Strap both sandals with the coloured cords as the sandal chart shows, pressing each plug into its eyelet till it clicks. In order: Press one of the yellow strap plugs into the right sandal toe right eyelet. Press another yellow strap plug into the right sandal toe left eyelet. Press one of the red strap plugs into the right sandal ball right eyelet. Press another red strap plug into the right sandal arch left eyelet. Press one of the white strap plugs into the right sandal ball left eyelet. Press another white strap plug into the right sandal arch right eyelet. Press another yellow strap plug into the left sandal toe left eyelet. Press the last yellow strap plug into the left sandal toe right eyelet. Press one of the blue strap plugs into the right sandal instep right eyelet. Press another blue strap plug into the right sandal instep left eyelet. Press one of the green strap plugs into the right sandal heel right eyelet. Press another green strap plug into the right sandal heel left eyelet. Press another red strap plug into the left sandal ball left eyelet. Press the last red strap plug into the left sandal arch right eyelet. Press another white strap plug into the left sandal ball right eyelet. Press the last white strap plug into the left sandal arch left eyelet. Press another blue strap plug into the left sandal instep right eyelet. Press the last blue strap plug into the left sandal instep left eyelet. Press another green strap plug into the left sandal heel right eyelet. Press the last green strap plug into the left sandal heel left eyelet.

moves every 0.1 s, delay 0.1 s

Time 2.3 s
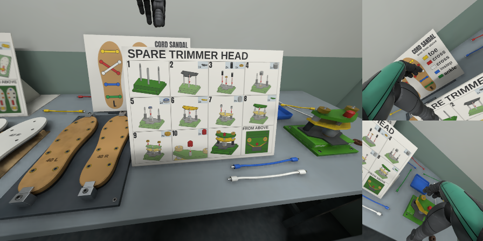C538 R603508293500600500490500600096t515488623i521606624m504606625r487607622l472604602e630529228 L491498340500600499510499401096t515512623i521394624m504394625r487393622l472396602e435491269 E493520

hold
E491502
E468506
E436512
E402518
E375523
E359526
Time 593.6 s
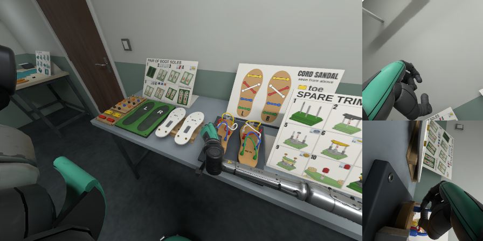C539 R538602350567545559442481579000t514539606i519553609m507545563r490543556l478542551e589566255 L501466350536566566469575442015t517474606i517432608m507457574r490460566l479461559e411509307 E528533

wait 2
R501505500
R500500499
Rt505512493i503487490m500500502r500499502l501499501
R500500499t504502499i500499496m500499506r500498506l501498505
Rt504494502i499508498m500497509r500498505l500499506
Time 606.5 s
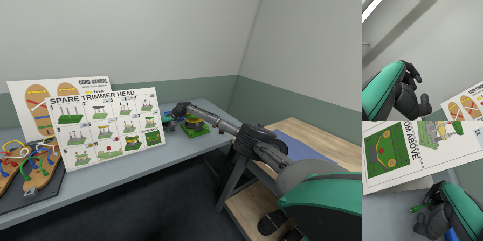C534 R487616398507598520406500533012t517528606i517566608m506544574r490540566l478539559e561561318 L403468299468566568528575441015t517474606i517432608m507457574r490460566l479461559e384511200 E473528

hold
R499502500
R499502500
R499503499
R499502499
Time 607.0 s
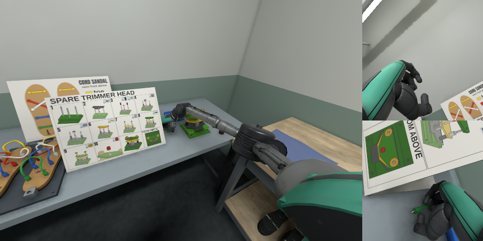C534 R487617398507598520406500533012t517528606i517566608m506544574r490540566l478539559e561561318 L403468299468566568528575441015t517474606i517432608m507457574r490460566l479461559e384511200 E473528

R499502499
R500500500
Ri500501500
hold
hold
Ri500501501
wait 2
R501499500i499501501
R502499500
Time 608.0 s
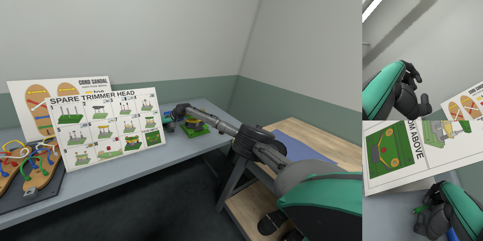C534 R487617397507598520406500533012t517528606i518566608m506544574r490540566l478539559e561561318 L403468299468566568528575441015t517474606i517432608m507457574r490460566l479461559e384511200 E473528

hold
R501501499
Ri500499500
hold
Rt500502501i500497500
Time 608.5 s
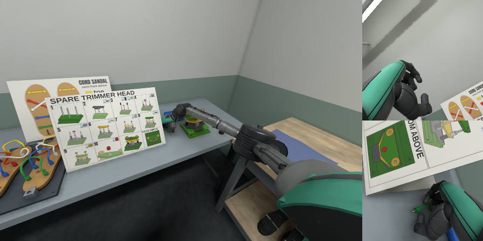C534 R487617397507598520406500533012t517528606i517566608m506544574r490540566l478539559e561561318 L403468299468566568528575441015t517474606i517432608m507457574r490460566l479461559e384511200 E473528

Rt500504501i501495500
R501501500i501495500
Rt500503500i501495500
Ri500495500
Rt500502499i500495500
Rt500502499i500495500
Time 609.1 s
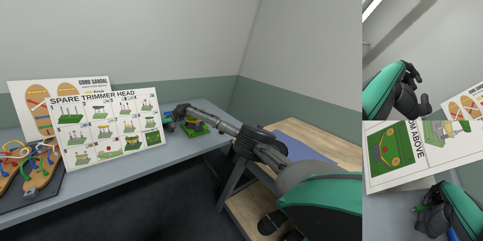C534 R487617397507598520406500533005t517532607i518560608m506544574r490540566l478539559e561561318 L403468299468566568528575441015t517474606i517432608m507457574r490460566l479461559e384511200 E473528

Rt500503500i500495500
Rt500503500i500495500
Rt500504500i500496500
Ri500496500
Rt500504500i501495500
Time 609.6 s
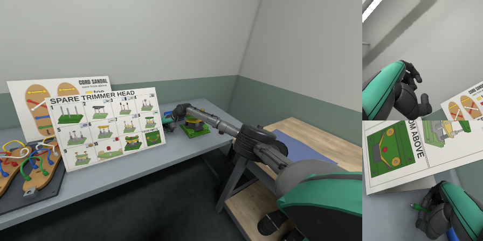C534 R487617397507598520406500533000t517535607i519554608m506543574r490540566l478539559e561561318 L403468299468566568528575441015t517474606i517432608m507457574r490460566l479461559e384511200 E473528

Ri501495499
Rt500505499
Rt501507496i501493496m500500499r500500499
Rt502514491i503487491m500500497r500500497l501501498
Rt502520486i504482486
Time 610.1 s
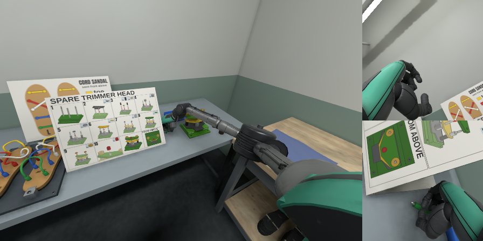C534 R487617397507598520406500533000t518537608i519553609m506544574r490540566l478539559e561561318 L403468299468566568528575441015t517474606i517432608m507457574r490460566l479461559e384511200 E473528

R501497501t502519487m500500497r500500497l501501497
R503492501i504483488m500500497r500500497
R504486502t502517489i503484489m500500497l500500498
R504485502t501513493i502488493m500500497r500500497l500500498
R503489501t501509495i502492495m500500497l500500498
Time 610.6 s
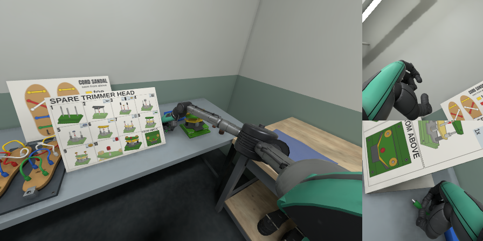C534 R489614398507598520406500533000t518538606i519552608m506544569r490540561l479540556e563560318 L403468299468566568528575441015t517474606i517432608m507457574r490460566l479461559e384511200 E473528

Rm500500497r500501497l500501498
R500499500i502491495m500500497r500501497l500501498
Rm500500497l500501498
Rr500501498l500501498
R500499500m500501498
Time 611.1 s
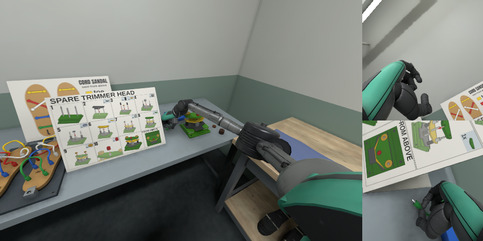C534 R489612398507598520406500533000t518537607i519552608m507544564r490541557l478541552e563559318 L403468299468566568528575441015t517474606i517432608m507457574r490460566l479461559e384511200 E473528

R504494501500502500500r500502499
R509489501500505500500
R516484499500507500500
R520481496500508500500r499501500
R522484488500506500500t501510494i502490494
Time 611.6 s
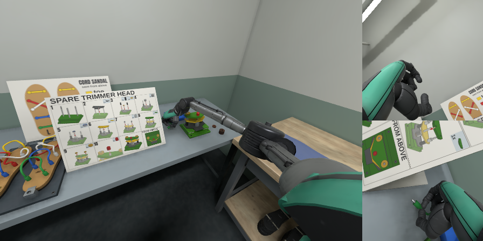C534 R493608398508598519408500539000t518537607i519552608m507545563r490543556l478542551e567558318 L403468299468566568528575441015t517474606i517432608m507457574r490460566l479461559e384511200 E473528

R520490479500503500500t501512493i502489493
R518497473t502514491i503487491
R516500471t502516490i503485490
R515503470t502518489i503484489
R513504470t502519487i504483487
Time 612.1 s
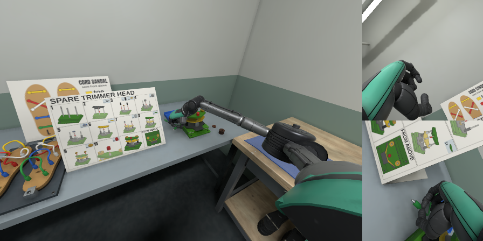C534 R503603388509598520410499544000t518538607i519552608m507545563r490543556l478542551e583556313 L403468299468566568528575441015t517474606i517432608m507457574r490460566l479461559e384511200 E473528

R510507470497498501500e522494489
R508510471495496502500
R506513472493495502500t502517489i503484489
R503515472492493502500
R501516475493493502500t502516490i503486490
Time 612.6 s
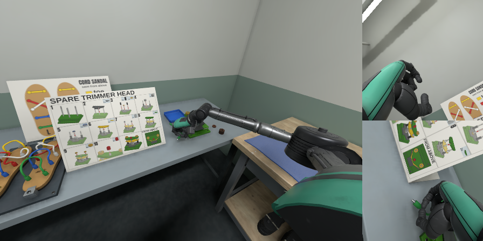C534 R508608371506599513408500539000t518538607i519552608m507545563r490543556l478542551e596554306 L403468299468566568528575441015t517474606i517432608m507457574r490460566l479461559e384511200 E473528

R501516478494495502500t501512493i502489493m500501499r500500499l500500499
R501515483496497502500t501509495i502491495
R500513488
R499508494
R499503498
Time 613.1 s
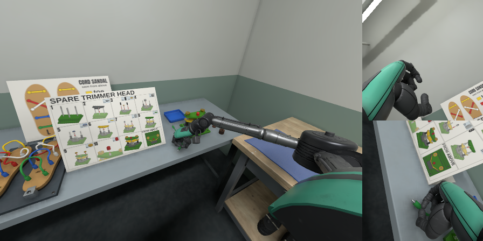C534 R508616362502600507405500533000t518537607i519552608m507546562r490543555l478542550e598555304 L403468299468566568528575441015t517474606i517432608m507457574r490460566l479461559e384511200 E473528

hold
Rm500499501
hold
Rr500500501l500500501
Rt500506496i501496496m500500502r500499502l501499502
Rt500500498i500504498m500499507r500498506l501499503
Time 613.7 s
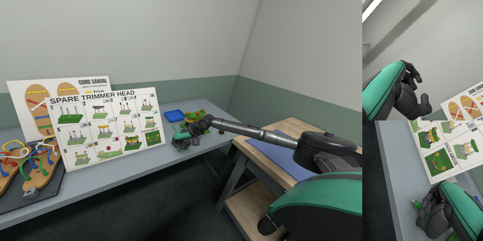C534 R507616361502600507405500533000t518537607i519552608m507545563r490543555l478542550e598556304 L403468299468566568528575441015t517474606i517432608m507457574r490460566l479461559e384511200 E473528

Rt500495500i499509500r500498509l501498507
Ri499509500m500499509l501499504
Rt500495501i499507501
Ri500503500r500500502l500500502
Rt500499500
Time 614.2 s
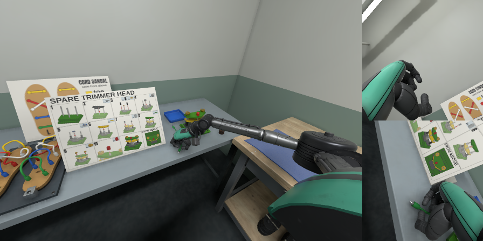C534 R507616361502600507406500533005t518533607i518562608m507543573r490541565l479540557e598556304 L403468299468566568528575441015t517474606i517432608m507457574r490460566l479461559e384511200 E473528

Rt500497500i500502500
Rt499494500i499505500l500500501
Ri499505500
hold
hold
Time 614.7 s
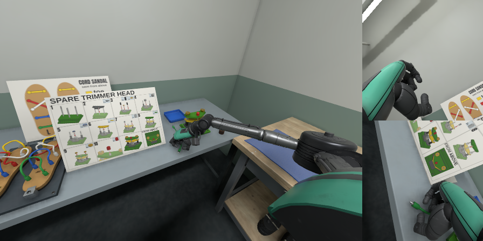C534 R507616361502600507405500533014t517526607i517567608m507543574r490541566l478540559e598556304 L403468299468566568528575441015t517474606i517432608m507457574r490460566l479461559e384511200 E473528

Rl501499501
R501499500
R501495500
R500489500
R500480500
R500471500
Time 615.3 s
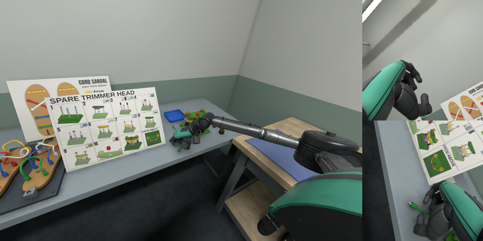C534 R508612361502600507406500533015t517526607i517568608m507543574r490540566l479539560e598554304 L403468299468566568528575441015t517474606i517432608m507457574r490460566l479461559e384511200 E473528

R500461500499501500500
R500458501497501501500
R502476503493504503500
R503502505488506505500
R504520505486507505500
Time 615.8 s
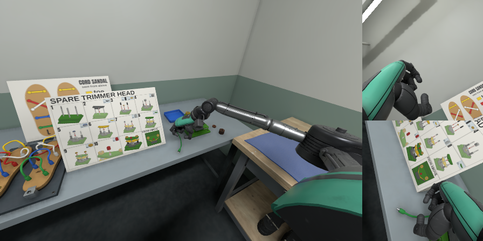C534 R508599362499600500407499537015t517526607i517568608m507543574r490540566l479539560e599551305 L403468299468566568528575441015t517474606i517432608m507457574r490460566l479461559e384511201 E473528

R504525505487507505500
R503523503490506504500
R502517502493504503500e498504500
R501509501496502502500e498501501
Re500499500
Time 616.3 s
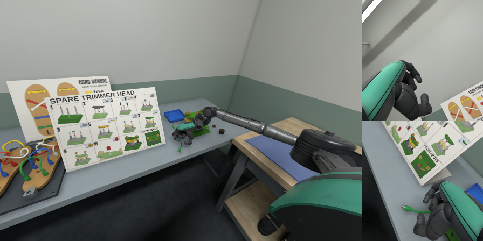C534 R509609363491598482411500545015t517526607i517568608m507543574r490540566l479539560e597555305 L403468299468566568528575441015t517474606i517432608m507457574r490460566l479461559e384511200 E473528

hold
hold
R499506497500498500500t500503500i500497500
R498512493500495500500t500502499i500498499
R497515491500494500500t501508497i501493497m500500498r500500498l500501498
